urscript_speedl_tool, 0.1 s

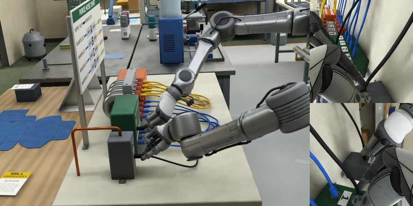R -63 615 1296, -78 63 5, -3 5 -100, 5, tips 16 35 134, 17 66 135, 7 47 79, -11 43 70. L -68 650 1153, -74 67 -1, -3 -5 -100, 5, tips 16 -35 134, 17 -66 135, 7 -47 80, -11 -45 69. Base. Camera 724, -2 37 93, 100 5 0

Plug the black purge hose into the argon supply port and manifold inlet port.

speedl(in_tool([-0.024, 0.003, -0.070, 0.00, 0.00, 0.00]), a=5) # right
rq_move(234) # right
set_thumb([0.000, 0.000, 0.000]) # right
set_index([0.006, -0.017, -0.008]) # right
set_middle([0.000, 0.000, 0.000]) # right
set_ring([0.000, 0.000, 0.000]) # right
speedl(in_tool([-0.031, 0.001, -0.064, 0.00, 0.00, 0.00]), a=5) # left
rq_move(235) # left
set_thumb([0.002, -0.010, 0.002]) # left
set_index([0.010, 0.007, 0.003]) # left
set_middle([0.000, 0.000, 0.000]) # left
set_ring([0.000, 0.000, 0.000]) # left
set_base([0.000, 0.000, 0.00])
